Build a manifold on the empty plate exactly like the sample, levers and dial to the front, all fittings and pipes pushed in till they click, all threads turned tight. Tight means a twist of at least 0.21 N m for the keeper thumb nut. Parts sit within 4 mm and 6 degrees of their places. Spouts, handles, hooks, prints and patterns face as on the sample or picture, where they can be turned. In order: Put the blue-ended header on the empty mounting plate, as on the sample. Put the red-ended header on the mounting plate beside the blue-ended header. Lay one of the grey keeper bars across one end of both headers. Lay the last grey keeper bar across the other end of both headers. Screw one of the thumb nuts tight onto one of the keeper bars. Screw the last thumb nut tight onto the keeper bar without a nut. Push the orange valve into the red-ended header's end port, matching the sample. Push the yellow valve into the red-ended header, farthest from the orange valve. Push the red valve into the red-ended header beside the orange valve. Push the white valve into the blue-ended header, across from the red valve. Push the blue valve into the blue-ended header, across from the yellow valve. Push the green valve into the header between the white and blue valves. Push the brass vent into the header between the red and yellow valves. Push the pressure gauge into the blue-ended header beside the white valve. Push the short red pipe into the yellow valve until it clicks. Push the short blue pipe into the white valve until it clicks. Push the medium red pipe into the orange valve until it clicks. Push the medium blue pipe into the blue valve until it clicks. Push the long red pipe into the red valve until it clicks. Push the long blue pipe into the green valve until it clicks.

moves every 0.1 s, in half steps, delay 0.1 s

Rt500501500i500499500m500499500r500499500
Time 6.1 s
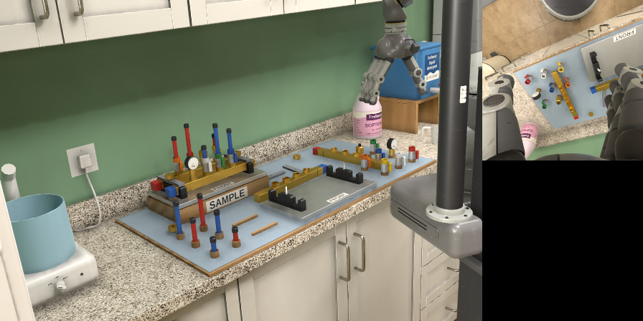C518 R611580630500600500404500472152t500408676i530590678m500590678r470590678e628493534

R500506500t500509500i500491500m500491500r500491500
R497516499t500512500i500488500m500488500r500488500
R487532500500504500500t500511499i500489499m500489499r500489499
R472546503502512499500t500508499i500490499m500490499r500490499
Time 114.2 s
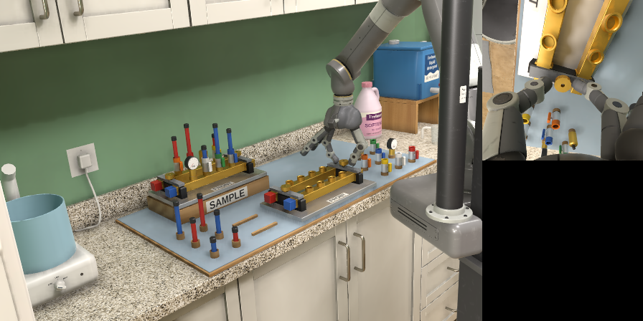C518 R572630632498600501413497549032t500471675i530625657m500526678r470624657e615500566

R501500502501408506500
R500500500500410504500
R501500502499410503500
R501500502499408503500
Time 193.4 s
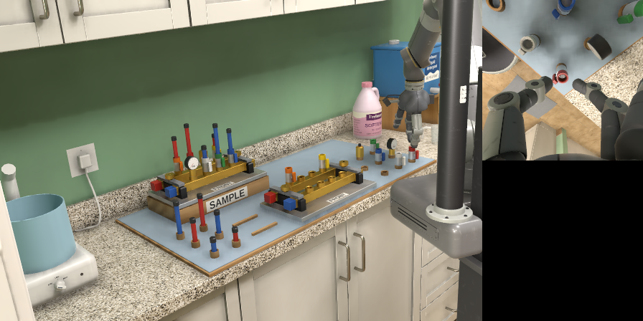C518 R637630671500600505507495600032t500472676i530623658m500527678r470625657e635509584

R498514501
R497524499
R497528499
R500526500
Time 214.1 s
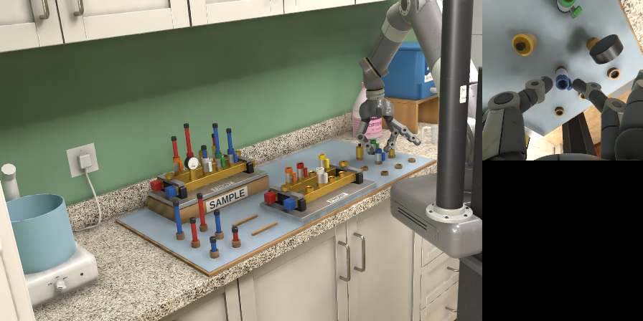C518 R609636673505600499600495493031t500472676i530619662m500526678r470624657e617515591

hold
hold
Rt500508500m500492500
Rt500512500m500489500
Rt500508500m500493500
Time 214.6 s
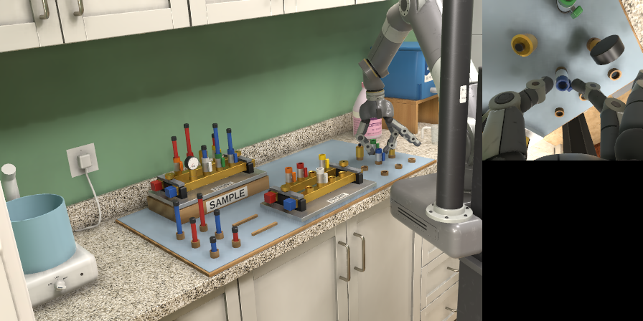C518 R609637673505600499600495493025t500475676i530619662m500523678r470624657e617515592

Rt500507497i500504496m500489496r500498502
Rt500517492i500501499m500472486r500496504
Rt500527485i500498502m500457474r500493506
Rt500529485i500495504m500456473r500492506
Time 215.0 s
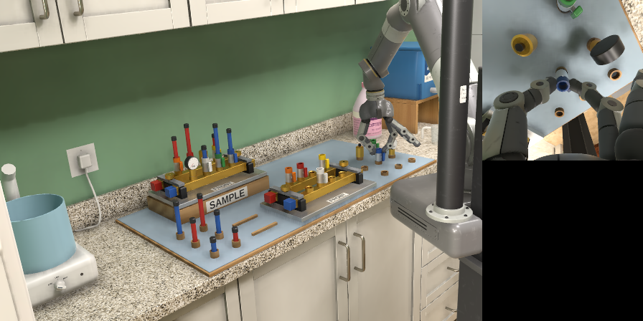C518 R609637673505600499600495493016t500480675i530618663m500519677r470623658e617515592

R500498500t500527487i500494504m500458476r500492506
R500488500t500521491i500492505m500465482r500492506
R499474498t500516494i500492505m500472488r500492505
R495452494t500512496i500492505m500478492r500492505
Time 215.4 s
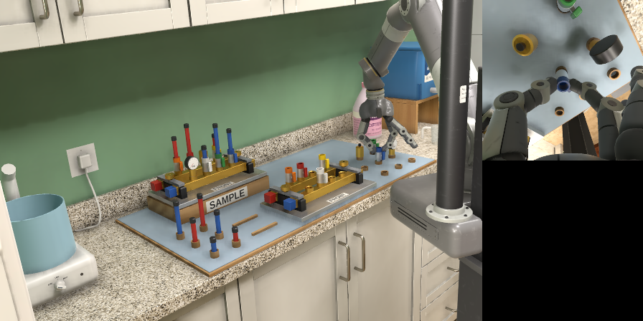C518 R609635674505600499600495493014t500481675i530609669m500518677r470612667e617515591

R490434485i500492505r500492505
R476432465t500516494m500474488r500492505
R460442444t500520492i500498501m500469485r500492505
R449462430499500498500t500523489m500465481r500492504
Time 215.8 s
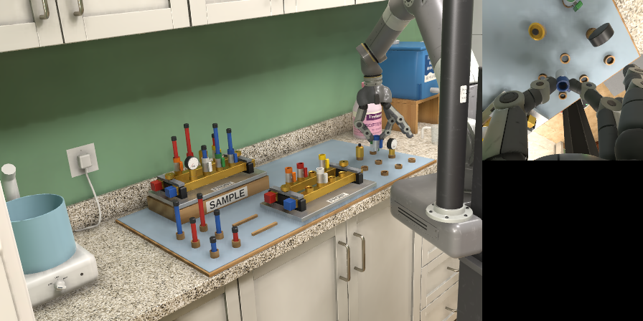C518 R605622668505600500600495493015t500480675i530601674m500518678r470602673e618509583

R445478422t500526488m500461478
R444484421499500498500t500528486i500499500m500457474
R443484419499500498500t500529485m500455473r500498501
R443484419i500498501
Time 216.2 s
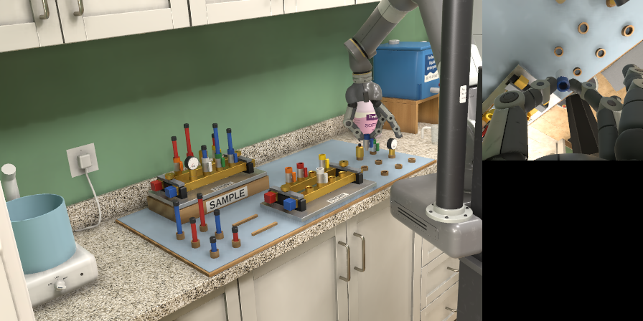C518 R593617651506600500600494493014t500481675i530600674m500518677r470596676e616502570

R443484419i500497501
R444484421499500498500
R444484421498500496500
R441484420i500498501
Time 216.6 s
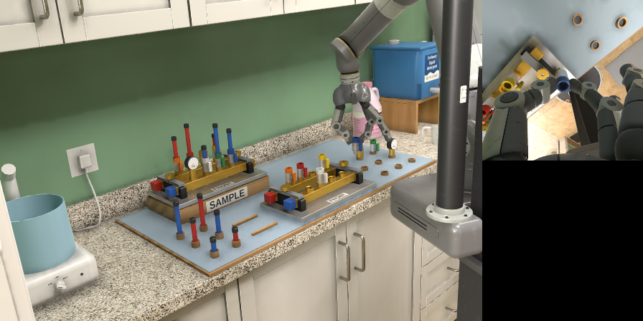C518 R582614636507600501599493493014t500481675i530597675m500518677r470595676e616498558

R443490423
R456510435
R467530452
R480534474
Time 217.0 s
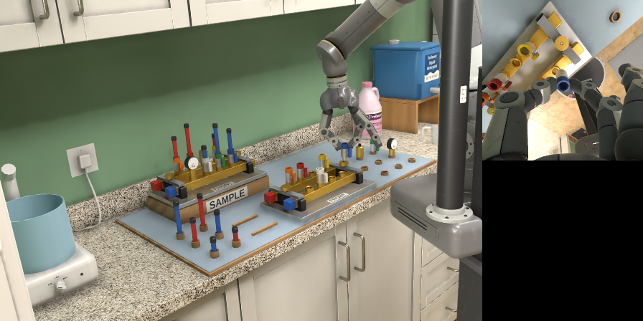C518 R569614618509600500599491493014t500481675i530595676m500518677r470595676e616496551

R494526492
R500514500
hold
hold
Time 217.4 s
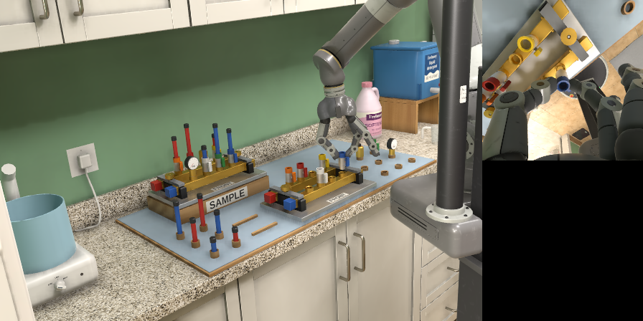C518 R567619616508600500599492493014t500481675i530595676m500518677r470595676e614496552

hold
R501506502497500499500
R499512503495498498500
R499514503
R501514502
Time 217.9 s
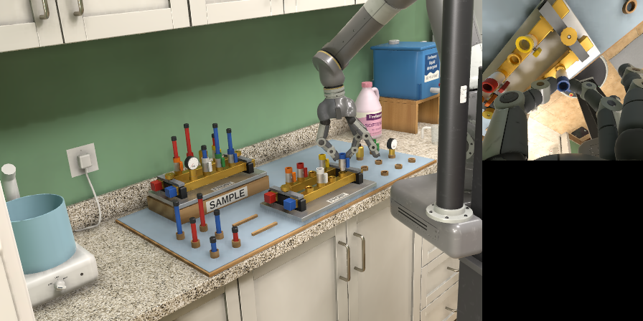C518 R567620616509600498599491494014t500481675i530595676m500518677r470595676e613497554

R502516499
R500518500
R499520498
R501524497
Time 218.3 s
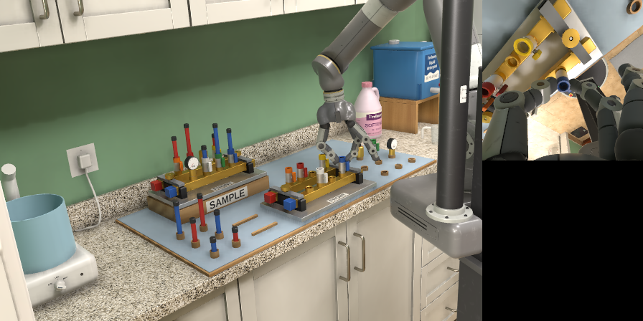C518 R567623617509600497599491494014t500481674i530595676m500518677r470595676e612498556

R500528496
R502530495
R501524497
hold
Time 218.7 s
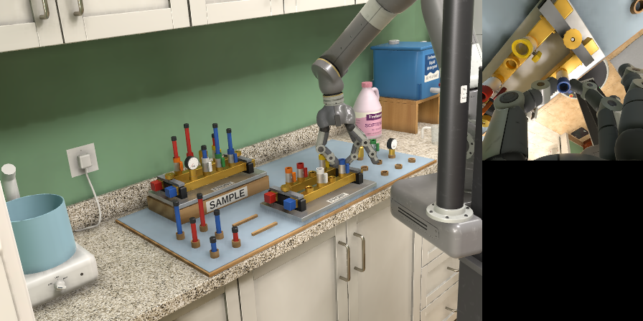C518 R567625616509600498599491494014t500482674i530595676m500519677r470595676e611498557

hold
R501514497498500496500
R501506497499500494500
R500498500499500494500
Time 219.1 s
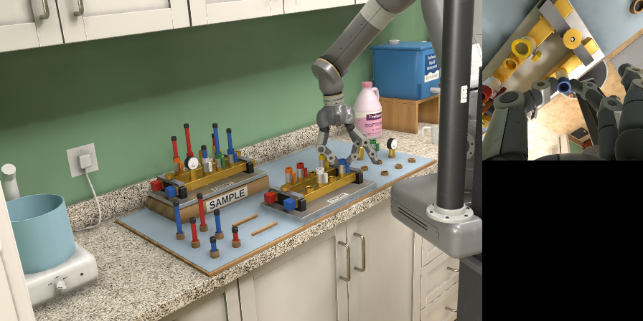C518 R567625616510599498599490494014t500482674i530595676m500519677r470595676e611498557

R500492500
R500492500499502498500
hold
hold
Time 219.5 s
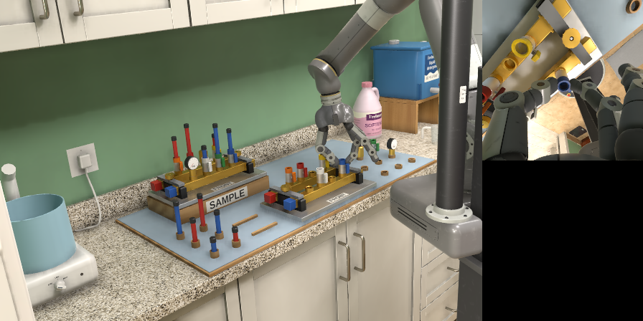C518 R567625616513599497599487494014t500482674i530595676m500519678r470595676e610499557

Rt500522490m500464481
Rt500508497m500487495
Rt500499500m500501500
R500496500t500498500m500502500
Rt500497500m500502500
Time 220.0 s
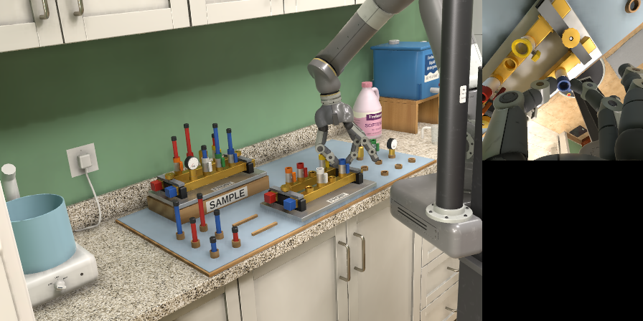C518 R567624616513599497599487493018t500480675i530595676m500521678r470595676e610498557

Rt500496499m500503499
Rt500494500i500514492m500505499r500515492
Rt500495501i500517491m500504500r500519489
Rt500496501i500517490r500519489
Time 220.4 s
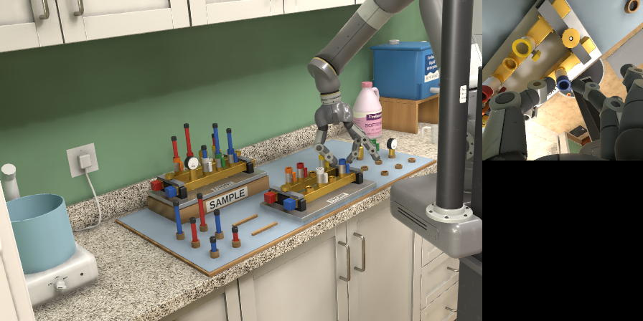C518 R567624616513599497599487493025t500476674i530598675m500524678r470598675e610498557

Rt500497501i500516489r500515489
R500498500i500512490r500511491
R500488500i500509492r500508493
R501472502i500504496
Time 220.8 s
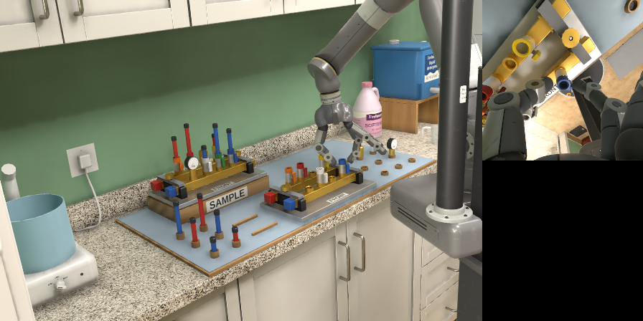C518 R567624616513599497599487493031t500472675i530620661m500526678r470619661e610498557

R508452516i500503497
R518442536i500503497
R532464562501500502500
R543496586i500503497
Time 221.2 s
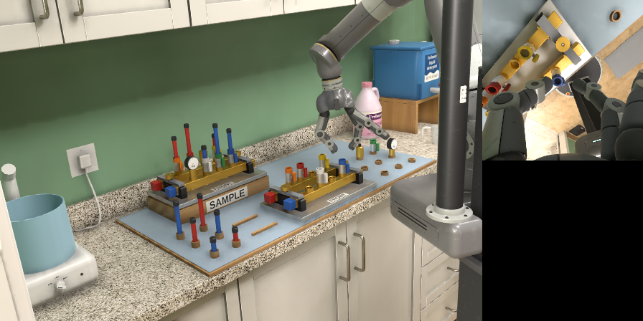C518 R569615620513599497599487493031t500472675i530618663m500526678r470624657e613497555

R549512596501500502500i500503497e500518554
R550512598i500504496
R551510595502500504500
R548512595i500506495
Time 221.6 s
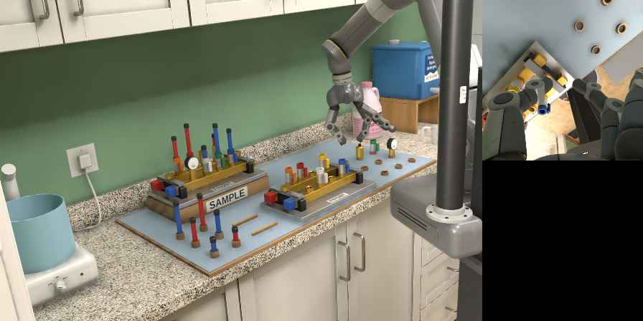C518 R579615640512599497599488493031t500472675i530615665m500526678r470624657e613501565

R549514596502500504500
R549514596
R551512595504500503500i500505496
R551512595504500503500i500505496
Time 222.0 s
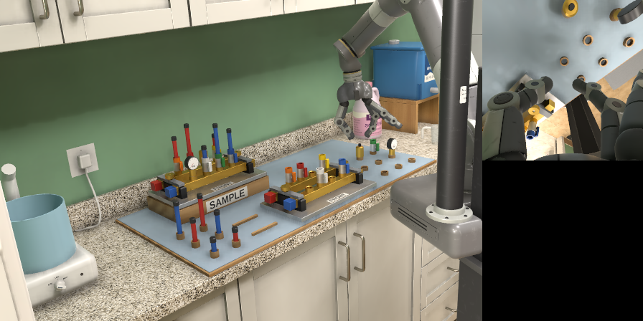C518 R591618664509600498599491494031t500472675i530618663m500526678r470624657e613507578

R549512596i500505496
R549512596502500504500i500504496
R548512595i500503497
R549514592504502503500
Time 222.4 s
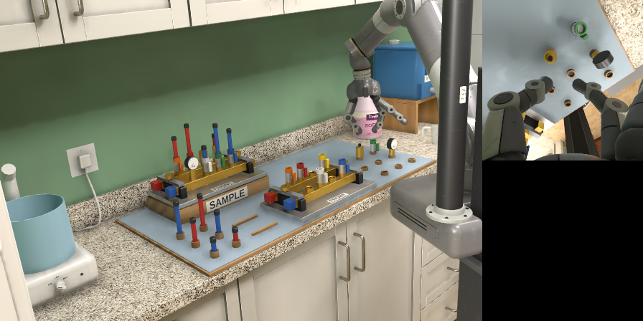C518 R601620682507600498600493494031t500472675i530622659m500526678r470624657e615517593

R542526582504502503500
R533538564
R517540538
R505532513503500501500
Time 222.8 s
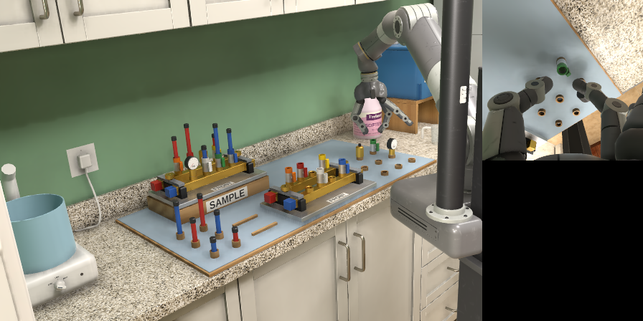C518 R610626700506600499600494493031t500472675i530624657m500526678r470624657e618530606

R500516500
hold
R500500500
hold
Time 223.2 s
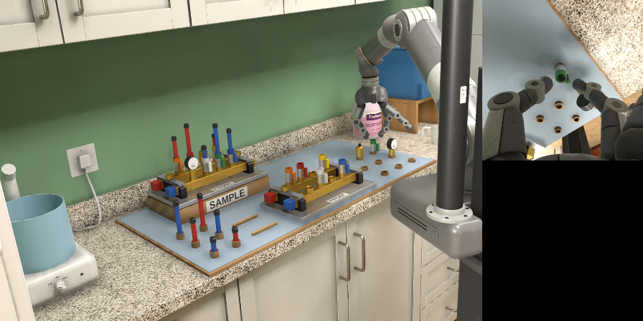C518 R611630702505600500600495493031t500472675i530625657m500526678r470624657e618532608

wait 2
R498512501
R496526500
R497532499
R500526500
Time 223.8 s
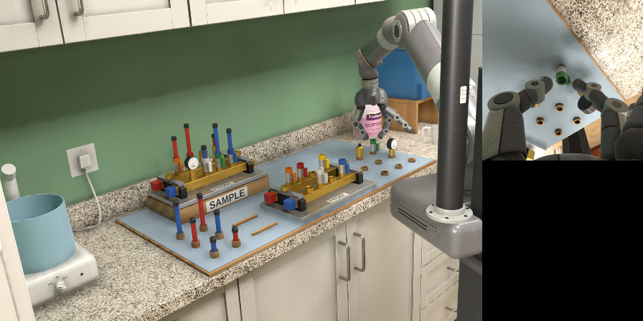C518 R611633702505600500600495493031t500472675i530625657m500526678r470624657e618533609

R500514500
hold
R500500500
hold
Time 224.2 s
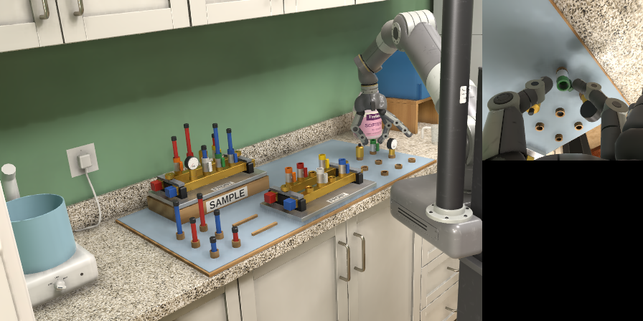C518 R610637702505600500600495493031t500472675i530625657m500526678r470624657e618534610

Rt500503500m500496500
Rt500511500m500488500
R500500500500498500500m500488500
Rt500502500m500495499
Rt500511495i500495504m500481491r500496504
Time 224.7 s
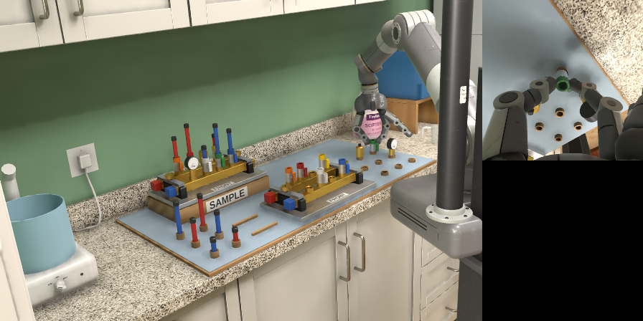C518 R610637702505600500600495494018t500479676i530625657m500520679r470624657e618534610

Rt500522489i500493506m500464480r500493506
Rt500530484i500493506m500457473r500493506
Rt500529485i500492506m500457474r500492506
R500496500t500529485i500492506m500456473r500492506
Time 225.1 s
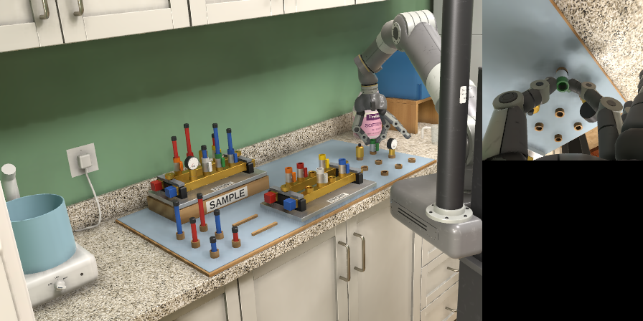C518 R610637702505600500600495494014t500480674i530618663m500517677r470618663e618534610

R500486500500502500500t500529486i500492506r500492506
R499472498i500492505r500492505
R495448491i500492505r500492505e508476485
R490428480i500492505r500494504
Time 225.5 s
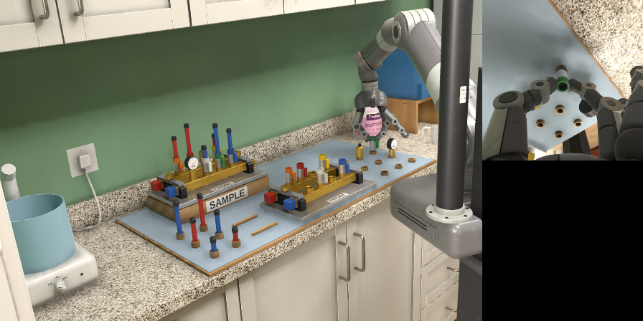C518 R610633702505600500600495493014t500480674i530608670m500518677r470608670e618533609

R477432455i500492505r500494504
R460448430
R453466416i500497501r500499500
R450478411499500498500
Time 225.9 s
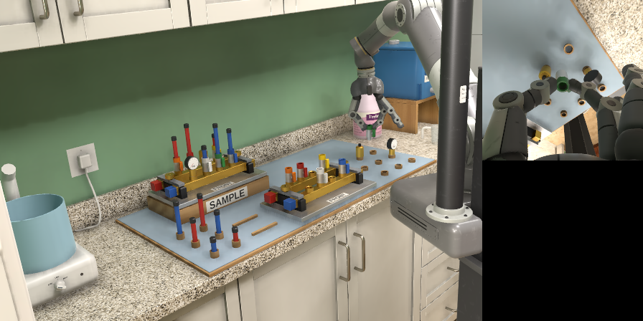C518 R604620690505600500600495493014t500480674i530599675m500518677r470601674e617522600

R451484408i500499500r500501499
R449484409i500497501r500497501
R449484409497500499500
R450486411i500497501r500496502
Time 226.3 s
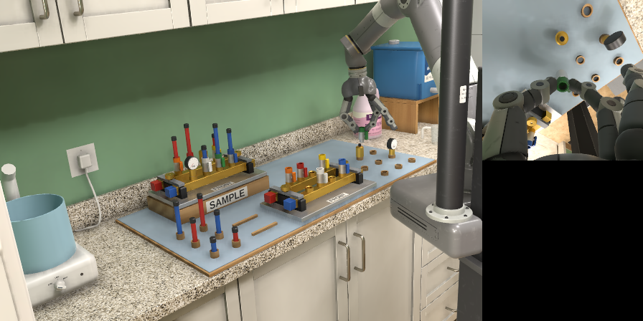C518 R593616670506600501600494493014t500480674i530597675m500518677r470600674e614510584

R449486409i500498501r500496502
R449484409499500498500
R452484410
R450484411
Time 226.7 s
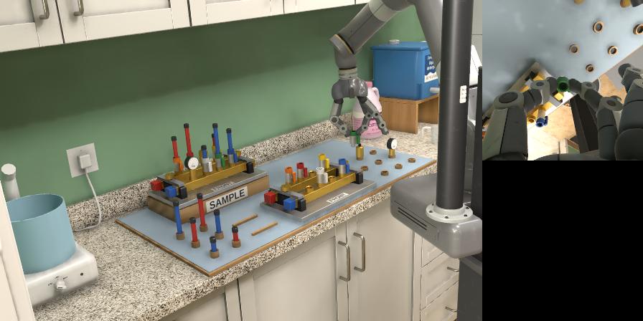C518 R582613650507600501599493492014t500480674i530595676m500518677r470596676e613503570

R450484411497498499500
R449484409
R450484411499500498500
R450486411
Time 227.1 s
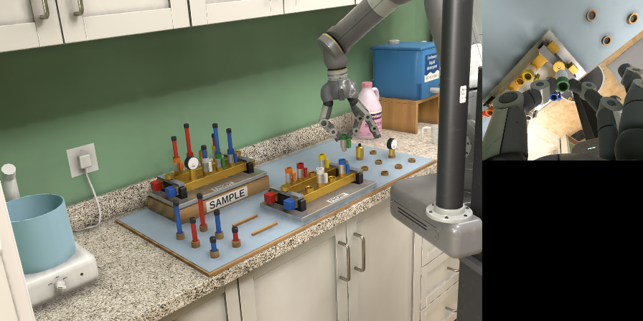C518 R572610633507600500600493493014t500480674i530595676m500518677r470596676e614498558

R452492410497500499500
R454502414
R465528435497500499500
R477552458
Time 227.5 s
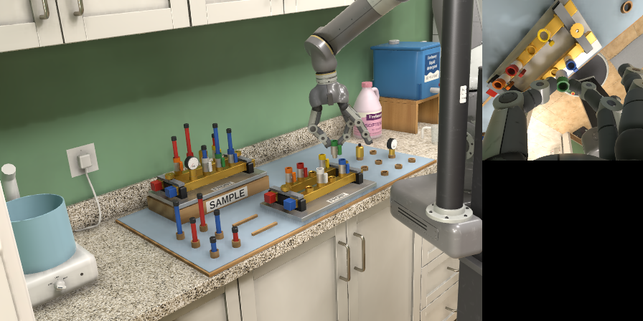C518 R560609612508600500599492493014t500480674i530595676m500518677r470596676e616495549

R488552481
R496534496
R500516500
hold
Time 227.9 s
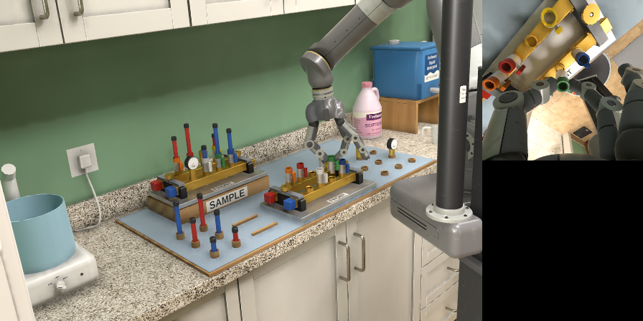C518 R558619608509600499599491493014t500480674i530595676m500518677r470596676e613496551

hold
hold
R501504502499500503500
R501510502497498504500
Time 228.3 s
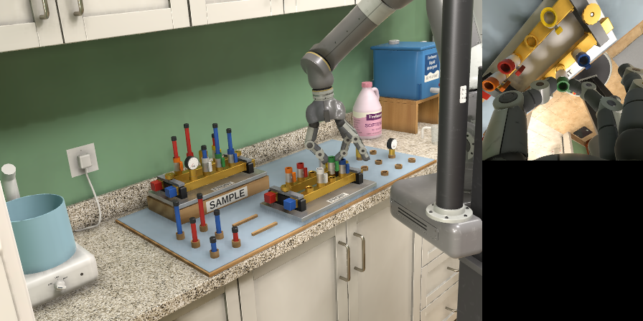C518 R558619608509600499599491493014t500480674i530595676m500518677r470596676e612497551

R501514502497498504500
R500514500
R500516500
R499518498
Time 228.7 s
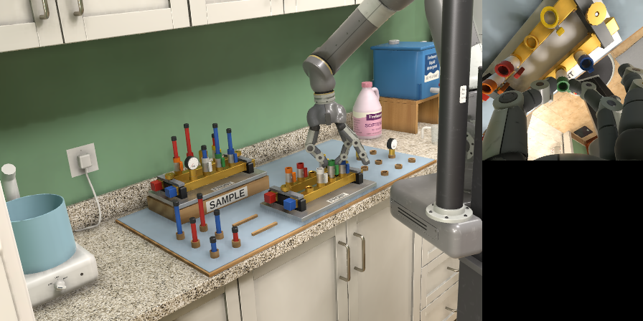C518 R558622608506600498600494494014t500480674i530595676m500518677r470596676e612497553

R499520498
R501524497
R503526496
R503530496
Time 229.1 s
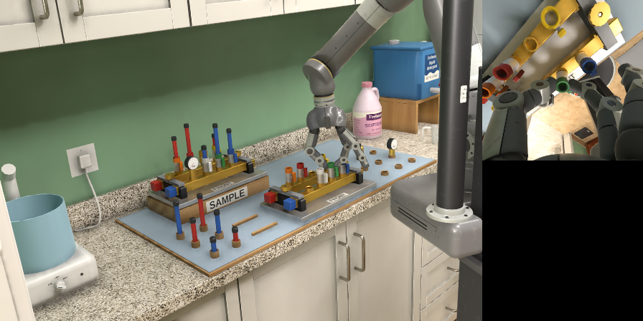C518 R558624609506600498600494494014t500480674i530595676m500517676r470596676e611497554

hold
R501522497
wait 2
R501514497498500496500
R499506498497500495500
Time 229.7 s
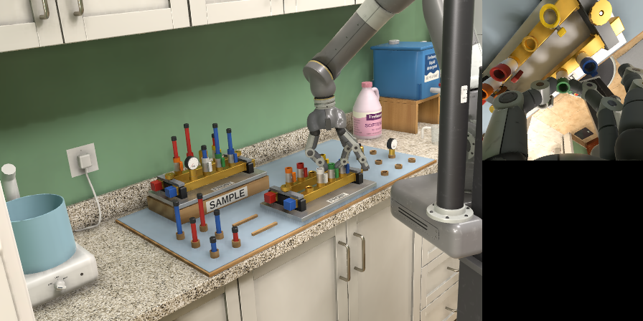C518 R558625608506600498600494494014t500481674i530595676m500518676r470596676e610498554

R500498500499500494500
R500492500499500494500
hold
R498494501
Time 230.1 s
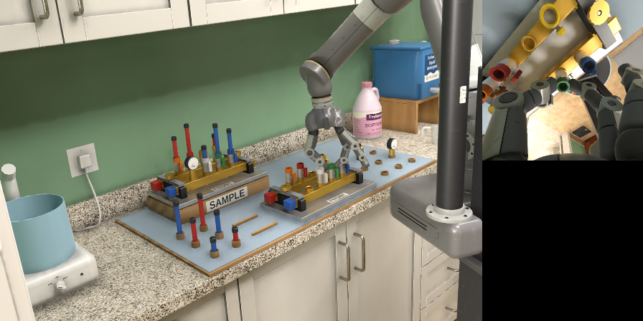C518 R558625608510599497599490494014t500480674i530595676m500518677r470596676e609498555

hold
hold
Rt500515494m500475489
Rt500499500m500499500
R500496500t500498500m500501500
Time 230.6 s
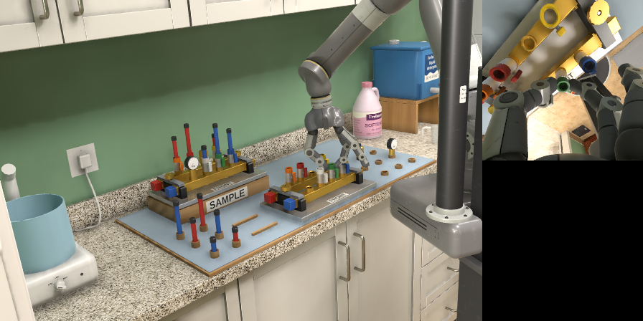C518 R558625608511599497599489494014t500481674i530595676m500518677r470596676e609498555

Rt500497500m500502500
Rt500497500m500502499
Rt500492500i500509496m500507499r500508496
Rt500493501i500517491m500508500r500517490
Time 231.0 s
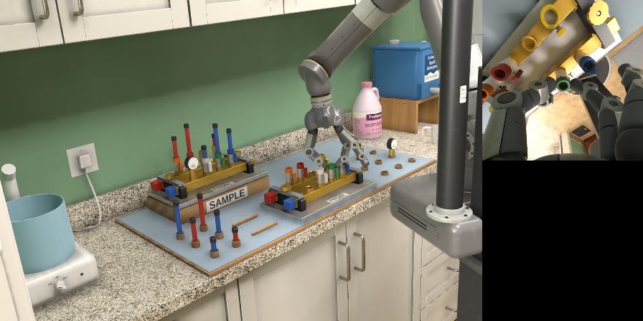C518 R558624608511599497599489494021t500477675i530595676m500521678r470596676e609498555

Rt500494501i500520488r500517490
Rt500496501i500519487r500516489
Ri500513490r500514490
R500494500i500508493r500510492
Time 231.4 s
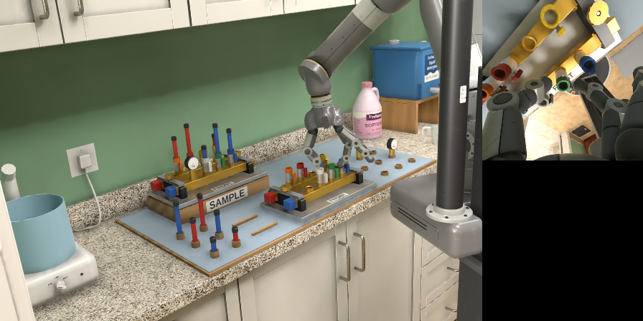C518 R558624608511599497599489494035t500470676i530615665m500529678r470613666e609498555

R500482500i500504497r500506495
R503464505500496500500t500499500i500505496r500503497
R508444516500492500500
R520450539500480500500i500502498
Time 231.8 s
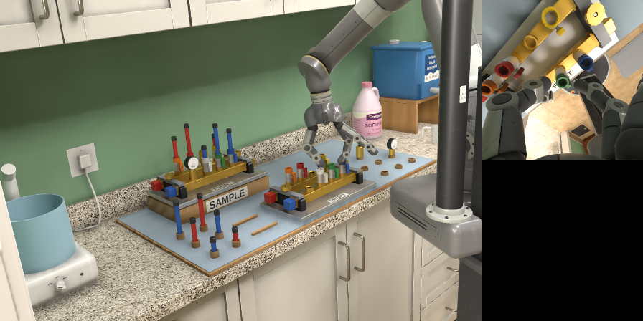C518 R558620609511599498599489495037t500469676i530623659m500529678r470623658e611497553

R533478569501464502500
R543502588499454503500i500502498
R545510594498452501500
R544510592501452502500
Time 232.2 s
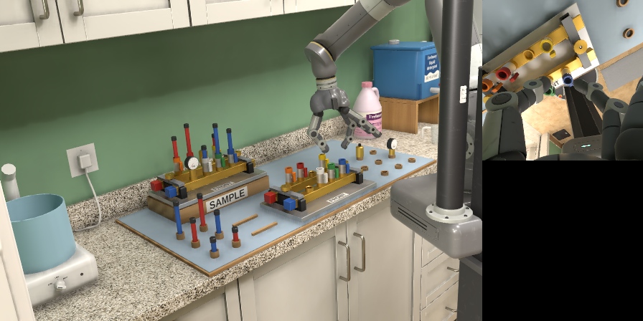C518 R564614622509600500598491520037t500468676i530622659m500529678r470624657e613497555

R544512592501450502500
R544512592501450502500
R545512594501452502500
R545510594501452502500e516522554
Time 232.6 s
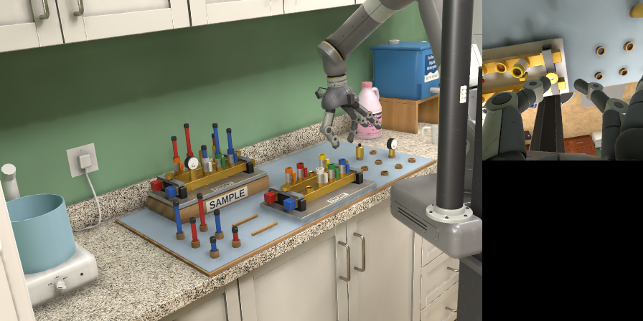C518 R574616642508600503584492554037t500468676i530622659m500529678r470624657e613501566

R543510593501452502500
R543512593501452502500
R543512593501452502500
R544510592501452502500
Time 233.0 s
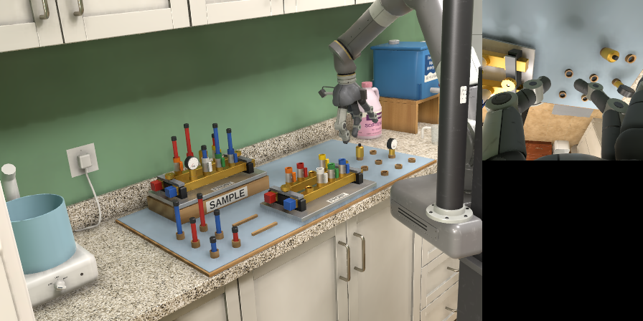C518 R584619663505600504558494581037t500468676i530622659m500529678r470624657e616507579

R544510592501452502500
R540520583501456502500
R532534567501464502500
R519540542501478502500
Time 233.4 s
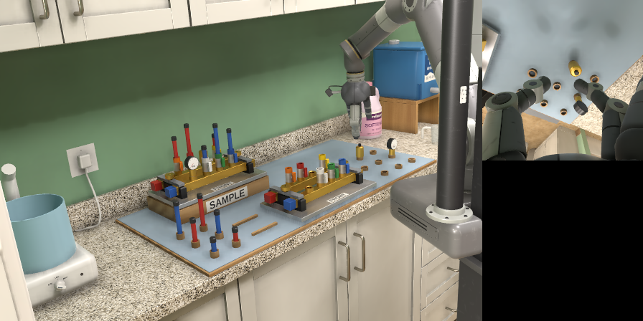C518 R592621681502600505530494595037t500468676i530623659m500529678r470624657e621515593

R507534519501490502500
R502522504
R499508498502500499500
R499502498
